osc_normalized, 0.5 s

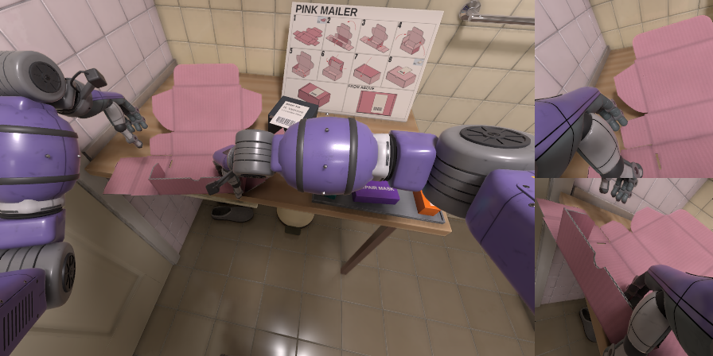R 485 144 834, 3 3 -100, 76 64 4, 70, tips 15 4 124, 21 91 125, 4 87 124, -13 82 121. L 533 365 931, 2 -28 -96, -92 -38 9, 58, tips 16 -10 124, 21 -83 125, 4 -83 125, -12 -84 122. Base. Head 7 53. Camera 165 9 1285, 60 7 -79, 12 -99 0

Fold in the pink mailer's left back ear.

[0.000, 0.000, 0.000, 0.000, 0.000, 0.000, -0.40, 0.000, 0.000, 0.000, 0.000, 0.000, 0.000, 0.000, 0.000, 0.000, 0.000, 0.000, 0.000, 0.201, 0.232, -0.378, -0.202, -0.041, 0.186, -0.22, 0.000, 0.000, 0.000, 0.000, 0.000, 0.000, 0.000, 0.000, 0.000, 0.000, 0.000, 0.000, 0.000, 0.000, 0.000, 0.000, 0.000]
